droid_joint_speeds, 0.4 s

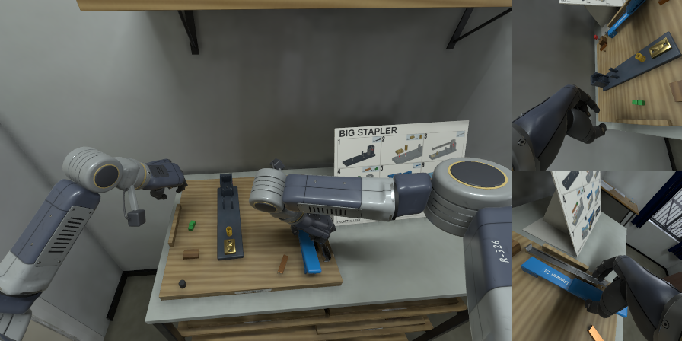R joints 9 89 -102 87 70 -111 161, 477 -94 90, 13 1 -99, 14 -99 1, 46, tips 15 17 124, 24 77 125, 6 77 125, -10 40 66, -21 39 60. L joints 65 55 -63 107 57 -78 -35, 519 279 152, 32 27 -91, -64 76 0, 13, tips 15 -27 124, 15 -67 125, 6 -44 74, -10 -40 66, -21 -39 59. Torso joints 560. Base. Camera 118 10 609, 75 7 -66, 10 -100 0

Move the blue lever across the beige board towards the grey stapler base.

[-0.05, -0.03, -0.18, -0.07, 0.02, 0.18, 0.06, 0.52, 0.000, 0.000, 0.000, 0.000, 0.000, 0.000, 0.000, 0.000, 0.000, 0.000, 0.000, 0.000, 0.000, 0.000, 0.000, 0.00, 0.00, 0.00, 0.00, 0.00, 0.00, 0.00, 0.86, 0.000, 0.000, 0.000, 0.000, 0.000, 0.000, 0.000, 0.000, 0.000, 0.000, 0.000, 0.000, 0.000, 0.000, 0.000, 0.002, 0.000, 0.000, 0.000]
